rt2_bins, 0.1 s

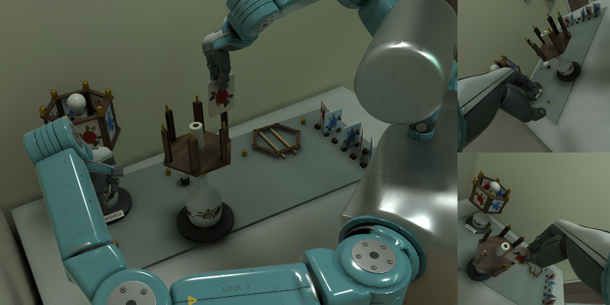R 495 -61 434, 5 -4 -100, 84 -53 7, 0, tips 15 38 124, 24 50 125, 6 53 125. L 579 221 312, 0 0 -100, -50 87 0, 34, tips 15 -22 124, 24 -71 125, 7 -71 125. Base. Camera 2 682 927, 43 -67 -60, -86 -51 -5

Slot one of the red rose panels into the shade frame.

0 131 136 125 127 129 130 254 128 128 128 128 128 128 128 128 128 128 128 128 128 128 128 165 128 128 128 128 128 128 128 128 128 128 128 128
